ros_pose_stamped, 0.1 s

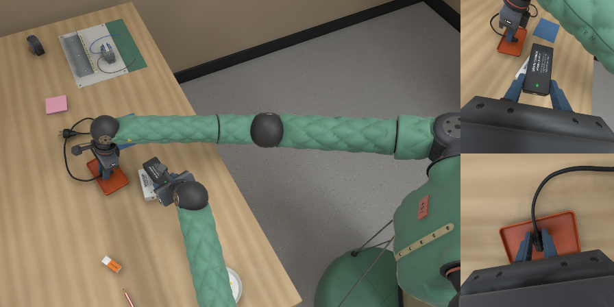R 1135 -100 22, 19 19 -96, 69 -72 0, 20. L 899 -44 132, 53 -52 -67, -70 -71 0, 50. Camera 646 519 1205, 6 -54 -84, -99 -15 3
right_pose: {position: {x: 1.1346, y: -0.1001, z: 0.0215}, orientation: {x: -0.920, y: -0.368, z: -0.127, w: 0.052}}
right_gripper: {position: 0.0199}
left_pose: {position: {x: 0.8991, y: -0.0437, z: 0.1319}, orientation: {x: 0.845, y: -0.349, z: 0.375, w: 0.153}}
left_gripper: {position: 0.0495}

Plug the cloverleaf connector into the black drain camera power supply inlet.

right_pose: {position: {x: 1.1345, y: -0.1005, z: 0.0271}, orientation: {x: -0.921, y: -0.364, z: -0.126, w: 0.051}}
right_gripper: {position: 0.0000}
left_pose: {position: {x: 0.8994, y: -0.0442, z: 0.1324}, orientation: {x: 0.844, y: -0.349, z: 0.376, w: 0.153}}
left_gripper: {position: 0.0399}
